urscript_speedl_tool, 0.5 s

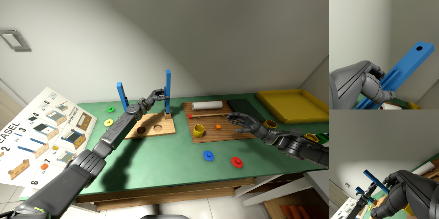R 276 385 310, -100 0 1, 1 0 100, 62, tips 13 2 104, 18 77 106, 3 77 106, -10 77 102, -23 77 91. L 12 425 541, 99 0 14, 14 9 -99, 30, tips 15 -16 105, 17 -60 106, 3 -59 105, -10 -58 102, -23 -57 92. Base. Head 0 45. Camera 626, 0 71 71, 100 0 0

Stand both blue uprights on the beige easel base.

speedl(in_tool([0.000, 0.000, 0.000, 0.00, 0.00, 0.00]), a=5) # right
rq_move(57) # right
set_thumb([0.000, 0.000, 0.000]) # right
set_index([0.000, 0.000, 0.000]) # right
set_middle([0.000, 0.000, 0.000]) # right
set_ring([0.000, 0.000, 0.000]) # right
set_little([0.000, 0.000, 0.000]) # right
speedl(in_tool([-0.044, 0.003, 0.000, 0.00, 0.00, 0.00]), a=5) # left
rq_move(207) # left
set_thumb([0.000, 0.000, 0.000]) # left
set_index([0.000, 0.000, 0.000]) # left
set_middle([0.000, 0.000, 0.000]) # left
set_ring([0.000, 0.000, 0.000]) # left
set_little([0.000, 0.000, 0.000]) # left
set_base([0.000, 0.000, 0.000])
set_head([0.00, 0.00])
